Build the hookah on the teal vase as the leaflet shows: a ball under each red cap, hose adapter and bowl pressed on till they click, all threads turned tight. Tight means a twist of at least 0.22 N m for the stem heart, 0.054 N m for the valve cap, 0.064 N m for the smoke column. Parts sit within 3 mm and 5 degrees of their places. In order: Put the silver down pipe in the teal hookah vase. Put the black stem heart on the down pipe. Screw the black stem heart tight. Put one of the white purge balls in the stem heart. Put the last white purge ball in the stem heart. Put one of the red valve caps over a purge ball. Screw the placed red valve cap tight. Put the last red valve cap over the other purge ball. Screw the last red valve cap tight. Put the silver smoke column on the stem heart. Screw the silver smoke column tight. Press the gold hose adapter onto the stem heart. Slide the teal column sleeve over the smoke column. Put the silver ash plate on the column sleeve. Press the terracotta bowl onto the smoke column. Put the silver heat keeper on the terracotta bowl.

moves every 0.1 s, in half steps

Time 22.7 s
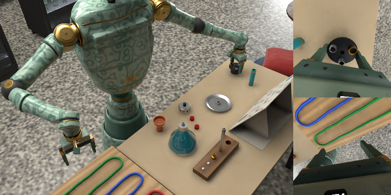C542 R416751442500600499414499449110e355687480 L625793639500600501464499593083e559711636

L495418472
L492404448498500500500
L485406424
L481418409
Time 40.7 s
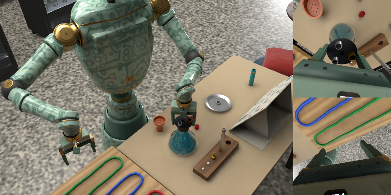C542 R416751442500600499414499449110e355687480 L528762493499600499599500484082e547718563

L498510500502598500500
L498510500502564500500
hold
L498508504500508500500
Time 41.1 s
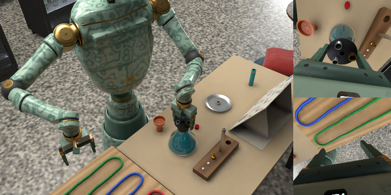C542 R416751442500600499414499449110e355687480 L528762493500600500576500435082e547717562

hold
hold
L500508504500502500520
hold
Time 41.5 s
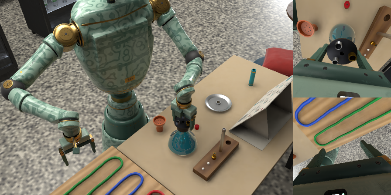C542 R416751442500600499414499449110e355687480 L527762493500600500575500434100e547717562

hold
hold
hold
hold
L500480500
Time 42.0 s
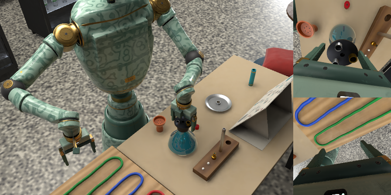C542 R416751442500600499414499449110e355687480 L527763493500600500575500434102e547718563

L500458500
L500440500
L500436500
L500442500
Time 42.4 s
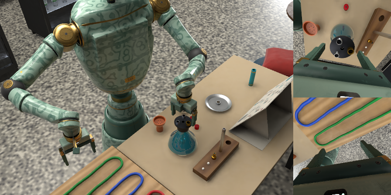C542 R416751442500600499414499449110e355687480 L527752493500600499575500434102e551712561

L500454500
L500474500
hold
hold
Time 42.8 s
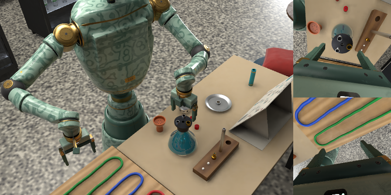C542 R416751442500600499414499449110e355687480 L527746493500600499575500434102e554708559

hold
L500500502
hold
B500503493
B501507479
B503512465
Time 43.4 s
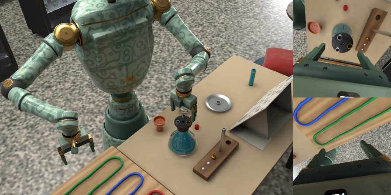C542 R414751444500600499413499451110e354687483 L526746491500600500573500432102e554708557

B504516452
B505520441
B505523432
B506524427
